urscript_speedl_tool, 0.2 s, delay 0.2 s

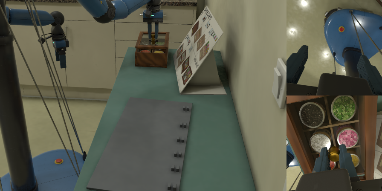R 52 571 1737, 2 100 1, 100 -2 -9, 21. L -416 716 1743, 0 100 0, 40 0 -92, 94. Base. Camera 1542, 0 46 89, 100 -1 0

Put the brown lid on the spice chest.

speedl(in_tool([0.000, -0.003, 0.034, -0.03, 0.01, -0.01]), a=5) # right
rq_move(255) # right
speedl(in_tool([0.000, 0.000, 0.000, 0.00, 0.00, 0.00]), a=5) # left
rq_move(0) # left
set_base([0.000, 0.000, 0.00])
